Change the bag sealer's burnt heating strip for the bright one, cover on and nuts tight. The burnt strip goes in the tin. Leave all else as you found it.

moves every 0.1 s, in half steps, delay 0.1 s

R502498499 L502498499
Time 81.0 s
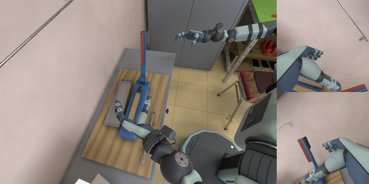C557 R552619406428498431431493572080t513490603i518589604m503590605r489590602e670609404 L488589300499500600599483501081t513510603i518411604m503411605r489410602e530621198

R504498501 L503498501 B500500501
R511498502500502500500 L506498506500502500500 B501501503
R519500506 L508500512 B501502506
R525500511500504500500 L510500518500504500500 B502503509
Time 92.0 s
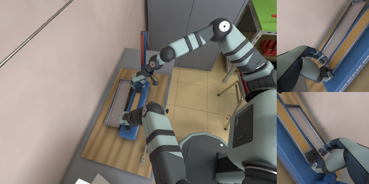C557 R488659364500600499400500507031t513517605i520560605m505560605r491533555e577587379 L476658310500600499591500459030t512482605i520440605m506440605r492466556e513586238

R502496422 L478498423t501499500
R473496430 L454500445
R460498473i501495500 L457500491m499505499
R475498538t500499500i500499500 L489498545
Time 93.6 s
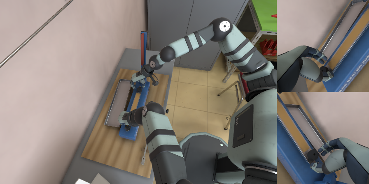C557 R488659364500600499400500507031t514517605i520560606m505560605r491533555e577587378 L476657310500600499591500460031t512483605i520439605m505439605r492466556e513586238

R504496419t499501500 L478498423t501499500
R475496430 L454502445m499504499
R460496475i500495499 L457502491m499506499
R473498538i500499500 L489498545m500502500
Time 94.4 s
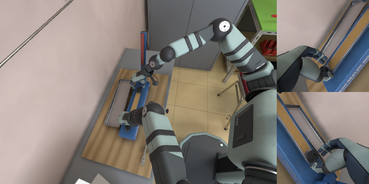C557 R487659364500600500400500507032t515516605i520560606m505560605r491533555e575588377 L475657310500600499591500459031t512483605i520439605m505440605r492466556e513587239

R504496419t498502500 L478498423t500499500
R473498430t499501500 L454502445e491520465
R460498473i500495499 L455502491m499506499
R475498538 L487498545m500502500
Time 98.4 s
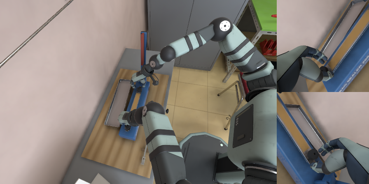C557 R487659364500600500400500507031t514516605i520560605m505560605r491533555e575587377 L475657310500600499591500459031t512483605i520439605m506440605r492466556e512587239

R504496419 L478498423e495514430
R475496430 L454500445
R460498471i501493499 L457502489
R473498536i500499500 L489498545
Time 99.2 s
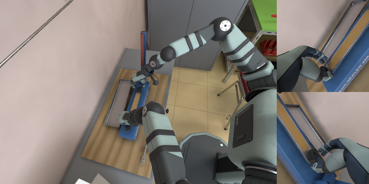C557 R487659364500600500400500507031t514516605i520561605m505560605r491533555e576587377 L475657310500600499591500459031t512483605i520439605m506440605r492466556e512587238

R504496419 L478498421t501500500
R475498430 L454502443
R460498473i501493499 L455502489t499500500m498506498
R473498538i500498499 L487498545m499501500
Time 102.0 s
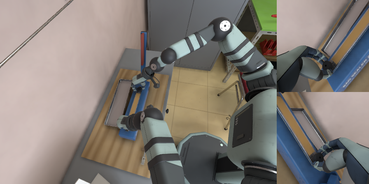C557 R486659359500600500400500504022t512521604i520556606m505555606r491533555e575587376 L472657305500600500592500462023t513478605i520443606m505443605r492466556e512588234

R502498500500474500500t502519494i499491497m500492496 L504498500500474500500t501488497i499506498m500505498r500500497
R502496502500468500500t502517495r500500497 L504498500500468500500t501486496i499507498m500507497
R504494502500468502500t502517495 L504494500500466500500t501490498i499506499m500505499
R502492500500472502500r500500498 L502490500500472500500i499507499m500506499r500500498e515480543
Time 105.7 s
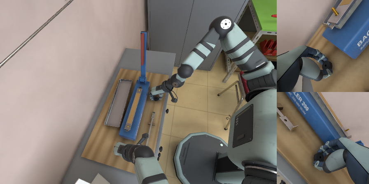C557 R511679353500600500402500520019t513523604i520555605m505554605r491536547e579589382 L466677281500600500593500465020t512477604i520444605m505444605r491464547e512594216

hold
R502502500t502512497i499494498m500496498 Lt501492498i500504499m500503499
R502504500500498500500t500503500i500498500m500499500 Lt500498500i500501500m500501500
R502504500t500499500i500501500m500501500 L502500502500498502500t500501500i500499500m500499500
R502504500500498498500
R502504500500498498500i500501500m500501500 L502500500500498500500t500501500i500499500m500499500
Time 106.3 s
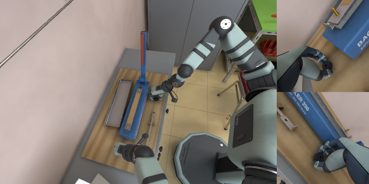C557 R511679353500600500402500519022t513521605i521556605m505555605r491536547e579589382 L466677281500600500594500465023t512478604i520443605m505443605r491464547e511594217

R502502500500498500500t500499500i500501500m500501500 Li500499500m500499500
R502500500500498500500t500497500i500504500m500504500 L502498500500498500500t500503500i500497500m500496500
R502496500500498500500t500493500i500507500m500509500r500499503 L502494500t500507500i500493500m500493500r500501503
R502476500t500487500i499510500m500511500r500498505 L500474502t500509500i500491500m500491500r500501504
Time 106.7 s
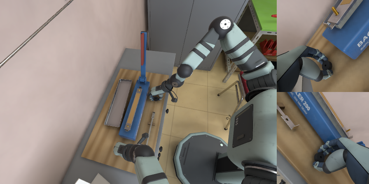C557 R510679353500600500401500517025t513520604i521559605m505558605r491536547e580589383 L466677281500600500594500467027t512480604i520441605m506441605r491464547e511594217

R502448500t500490500i499508500r500498506 L502452502500498502500r500501504
R498422496t500495500m501505500r500499505 L506446500505496514500i500496500r500501505
R489408489500502500500 L508448497512494525500t501502500
R470410476500506500500i500501500r500500502 L506454496514492529500r500501503
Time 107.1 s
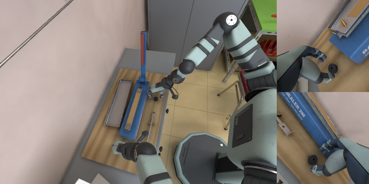C557 R510667352500600500401500517045t512510604i520568605m505568605r491534554e584581380 L466668281493600503595508469043t512488604i520433605m506433605r491466553e515590214

R449418463500506500500 L504458498514492531500
R433442455500506500500 L502460500512492527500r500500501
R422466447500506500500r500500501e437502430 L502464500510494521500
R420490446500506500500e429520427 L504478502505496514500
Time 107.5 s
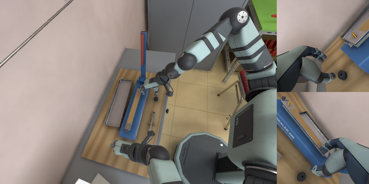C557 R499652345500600500402500521046t512510604i520568605m506569605r491534555e580576370 L466660281474596511593528475043t513488604i520433605m506433605r491466555e517588211

R422504445500506500500e433528427 L504492500
R437514456
R454516469
R477510486
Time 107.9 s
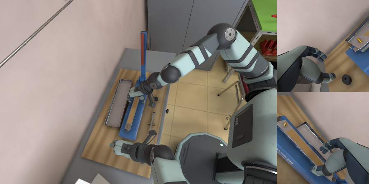C557 R481653333501600500403501525046t512510604i520568605m506569605r491534556e564582353 L465657281468594513591534478043t513489604i520433605m506433605r491466555e517587211

hold
R504498502
L502498502
hold
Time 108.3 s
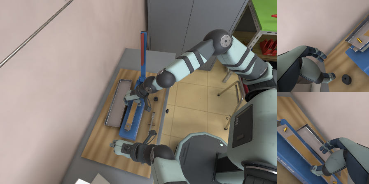C557 R479654332501600500403501525046t512510604i520568605m506569605r491534556e563583352 L466657281468594513591534478043t513489604i520433605m506433605r491466555e517587212

Lt500503501i499496501m499503499
Lt500509501i497489501m499514491
Lt500516500i495483500m499526476
Lt500518498i495483497m500526465
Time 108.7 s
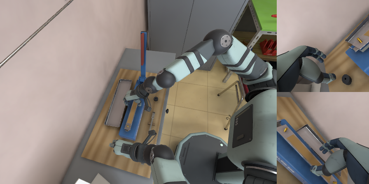C557 R479654332500600500403500525046t512510604i520568605m506569605r491534556e563583352 L465657281468594513591534478047t513492605i519428606m505438602r491466555e517587212

Lt500514498i495490497m501514470
Lm501505482
hold
Lm500501496
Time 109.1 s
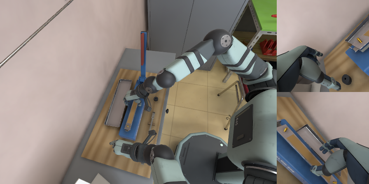C557 R479654332500600500403500525046t512510604i520568605m506569605r491534556e563583352 L465657281468594513591534478059t513510603i513415605m505463565r491466555e517587212

R502502502t500502500i500498500m500498500 Lt500499500i500501500
R502516502500504502500t500503500i500499500m500499500 Lt500495501i500504499m500500499
R500530502t501509500i500496500m500496500r500500499 Lt500492501
R500536502500504500500t500501500i500499500m500499500r501500500 Lt500491498i500502498
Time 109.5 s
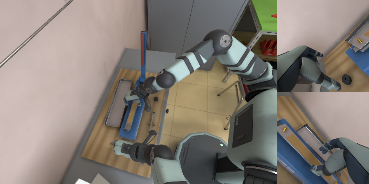C557 R479656332500600500403500526043t513512604i520567605m506567605r491534556e562584352 L465657281468594513591534478054t513508604i513419606m505463562r491466555e517587212

R502532500t500507499i500496499m500496499r500500499 Lt500494499i500502499
R504518500t500497500i500501500m499500500r500500501 L502498500500498500500t500493501i500508500m500500499r500500499
Ri500501500m500501500 Lt500500499i500501498m500501500r501500500
Lt500497500i500503500m500500499
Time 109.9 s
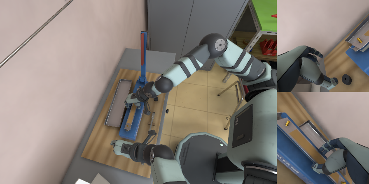C557 R479662332500600500404500527035t513517604i520564605m505565605r492534555e561586352 L465657281468594513591534478045t513500603i513422604m505463562r491466555e517587212

Rm500501500 L504498502t500491500i500507501m500500498r500500499
Rt500502500i500498500m500498500 Lt500500497i500500497m500500501r500500501
Rt500505500i500495500m500495500r500500499 L502498502500502500500t500499492i500501492m500500501
R502498502500498500500 Lt500498489i500502488r500500501
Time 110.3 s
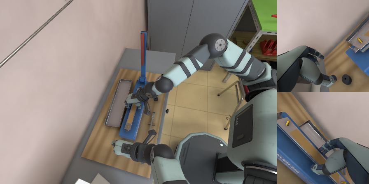C557 R479662332500600500404500527040t513513604i520566605m505566605r492534556e561586352 L465657281468594513591534478036t513494603i513428604m505463561r492466554e517587212

Rt500505500i500496500m500495500 Li500501494
R502500502500498500500t500504500i500496500m500496500 L504498500t500497494i500503495
Rt500504500i500496500m500496500 Lt500499500i500501500
Rt500499500i500496500m500495500 Lt500495501i501506499m500500498r500500498
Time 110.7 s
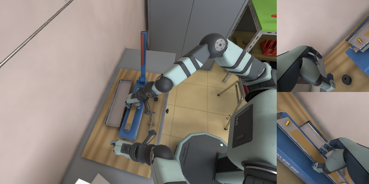C557 R479662332500600500403500526028t513519605i520560605m505559605r492534555e561587352 L465657281468594513591534478032t513491592i513430593m505463562r492466556e517587211

R504498500500502500500t500503499i500499500m500499500 Lt500499499i500501499m500500501r500501500
Rt500512497i500496499m500496498r500500498 Lt500496499i500503499m500500499r500500499
Rt501520494i499494498m500494497 Lt500502498i500497499m500500501r500500501
Rt502520495i499492498m500492497r500500498 Lt500501499i500499499
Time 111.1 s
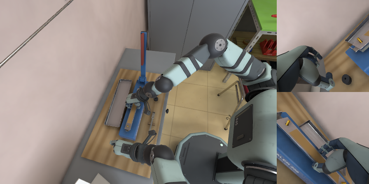C557 R479662332500600500404500527026t513520604i520558605m505558605r492534554e561587352 L465657281468594513591534478028t513488592i513433592m505463562r492466555e517587211

Rt502519495i499490498m499490497r500500498
Rr500500498
Rr500500498 Li500502500
R502496502r500500498 Lt500496499i500505500
R502492502 Lt501493499i501508500
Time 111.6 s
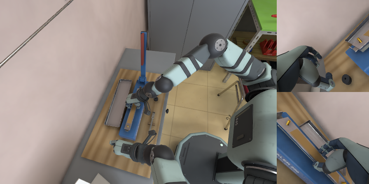C557 R479662332500600500404500527025t513521604i520558605m505558605r492534551e561586352 L465657281468594513591534478029t513490591i513433591m505463562r492466555e517587211

R502488502r500500498 Lt501490499i501510500
R504488502 Lt501490500i500505500
R504486500r500501498 Li501505500
R502484500 Lt499503500i500502499
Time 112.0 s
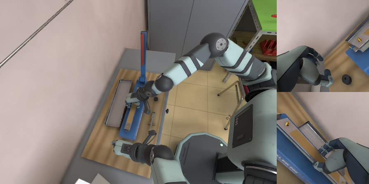C557 R479660332500600500404500527025t513521604i520558605m505558605r492534549e561586352 L465657281468594513591534478016t514481590i514442591m505463562r492466555e517587211

R502484500 Lt499506500i500501500
R504482502 Lt500503500i500501500
R504480502m500491497r500501499 Lt501497500i500501501
R504482502
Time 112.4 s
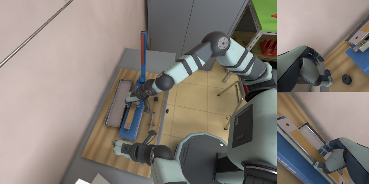C557 R479657332500600500404500527025t513521604i520558605m505558605r492535548e562584351 L465657281468594513591534478017t513483590i514444591m505463562r492466555e517587211

R502488500 Lt501496500
Lt501497499i501504498m500500499r500500499
Lt500499500i500500499m500500501r500499500
Lt500499500i500502500m500499500r500499500
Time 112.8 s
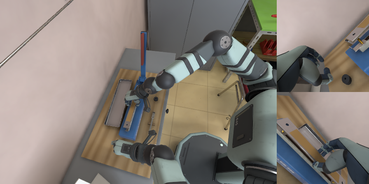C557 R479655332500600500404500527025t513521604i520558605m505558605r492536547e563583351 L465657281468594513591534478010t515477590i515446591m505463562r492466555e517587211

R506496502 Lm500500501r500500501
R516486501500500502500 Lt500496500i500504501
R532478498500496504500 Lt500496500i501505500
R558482494502492504500 Lt500496500
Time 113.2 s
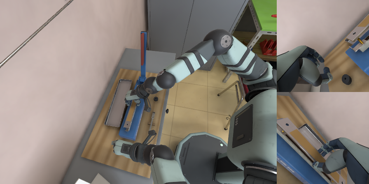C557 R480653332499600500404499526025t513521604i520558605m505558605r492536547e565580353 L465657281468594513591534478007t515475590i515448592m505463563r492466556e517587211

R580490492502488506500 L504496506t500497500i500502500
R594494493503486508500e550476553 L510494523
R598496499503484508500 L515490545498500498500t500498500
R594498519502482506500 L519488567495502492500t500500499i500503499m500500499r500500499
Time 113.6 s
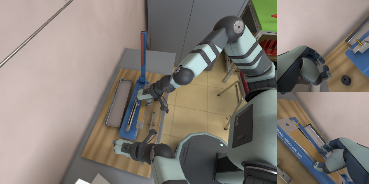C557 R498651330494600502402494517025t513521604i520558605m505558605r492536547e577574364 L466656284468594513591534478002t515472590i515451592m505464563r492466556e517585217

R585498542504482506500 L522488583495502488500t500501500i500501500e492482587
R569500565505484508500 L524492590493502484500t500499500i500499500e495486597
R552502581503484508500 L527494596491502483500i500499500e501490600
R540502583502484506500 L527498598493502482500
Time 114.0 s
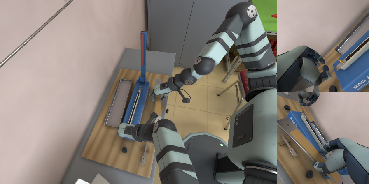C557 R513651339489599504401488506025t513521604i520558605m505558605r492536547e589574376 L471655300476597509594525475002t515472590i515451592m505464562r492466555e516581232

R536500580502486506500 L527500596493500482500r500500501
R529500564502490504500 L524504590493502484500
R523500546502492504500 L524508583493502486500
R512498523 L519510565497502490500
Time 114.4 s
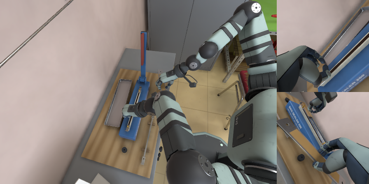C557 R521652357484599504401484494025t513521604i520558605m505558605r492536547e609584393 L477656323491600503596510473001t515470590i515451592m505464562r492466556e519582258

L515512547500500496500
L508508524
R500498496
hold
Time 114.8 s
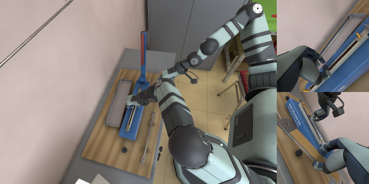C557 R522652359483598504402483493025t513521604i520558605m505558605r492536547e610584394 L480658332494600501596506473000t515470590i515451592m505464562r492466556e521584265

hold
hold
hold
L500498496
R500496496 L500498494
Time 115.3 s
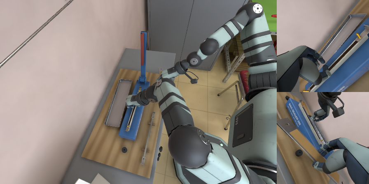C557 R522652359483598504402483493025t513521604i520558605m505558605r492536547e610584394 L480658332494600502596506473000t515470590i515451592m505464562r492466556e521584265

hold
L500498496
hold
hold
Rt503519495i498490497 L502514498500502498500
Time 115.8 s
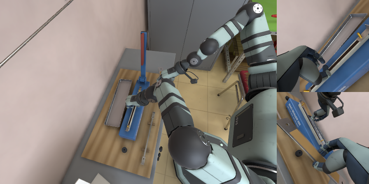C557 R521651359483598504402483493025t513521604i520558605m505558605r492536547e610584394 L480658332494600502596506473000t515470590i515451592m505464562r492466556e521584265

L502528496
L502530496500500498500
L504524498500500498500
L504514498
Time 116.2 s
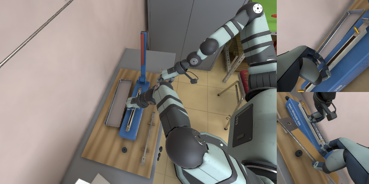C557 R521651359483598504402483493025t514520604i519558605m505557605r492536547e610584394 L480664332496600501596505472000t515470590i515451592m505464562r492466556e519587265

hold
hold
Rt500519495
hold
L500500498
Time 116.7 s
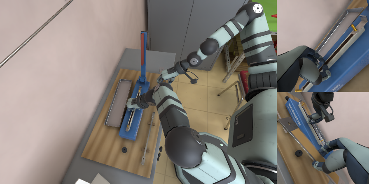C557 R521651359483598504402483493025t514520605i519558605m505557605r492536547e610584394 L480664332496600501596505472000t515470590i515451592m505464562r492466556e519587265

L500502498
L500502498
L500502498
hold
L502504498
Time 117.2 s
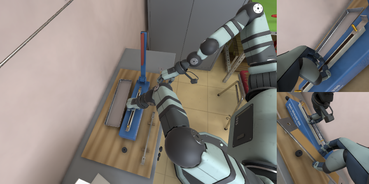C557 R522651359483598504402483493025t513520605i519558605m505557605r492536547e610584394 L480665332495600501596505472000t515470590i515451591m505464562r492466556e519588266

Lt500500501
hold
Li499499501
Lt500501501
Lt500500501i500500501
L500502496t500496501i500504501
hold
Lt500496500i500505500
Lt500499499i500501499r500500499
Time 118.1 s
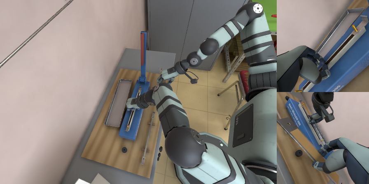C557 R522651359483598504402483493025t513520605i519558605m505557605r492536547e610584394 L480664332495600502596505472000t514468591i515453593m505464562r492466556e519587266

L502502496t501497497i501504497m500500498r500500498
Lt501496497m500500497r500500497
hold
Lm500500497r500500498
Rt500519494
Lm500500497r500500498
